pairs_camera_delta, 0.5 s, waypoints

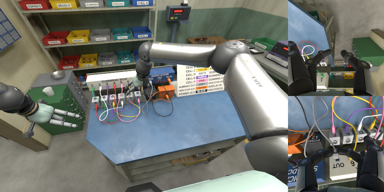R -35 -41 741, -15 44 89, -97 9 -21, 8, tips 0 -16 128, 23 78 145, 0 11 130, -23 77 145. L -417 126 543, 0 52 86, -100 1 -1, 24, tips 0 22 144, 23 -101 131, 0 -20 147, -23 -102 129. Base. Camera 1516, 0 -69 -72

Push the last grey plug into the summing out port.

R: position x=-5 y=-10 z=+37 rotation rx=+0.3 ry=+0.0 rz=+0.1 grip=-8 thumb thumb_x=+0 thumb_y=+7 thumb_z=-4 index index_x=+0 index_y=-1 index_z=+0 middle middle_x=+0 middle_y=-12 middle_z=-7 ring ring_x=+0 ring_y=+0 ring_z=+1 | L: position x=+0 y=+0 z=+0 grip=+1 thumb thumb_x=+0 thumb_y=+1 thumb_z=+0 index index_x=+0 index_y=-2 index_z=-2 middle middle_x=+0 middle_y=+0 middle_z=+0 ring ring_x=+0 ring_y=+0 ring_z=+1 | base forward=+0 left=+0 turn_left=+0.0
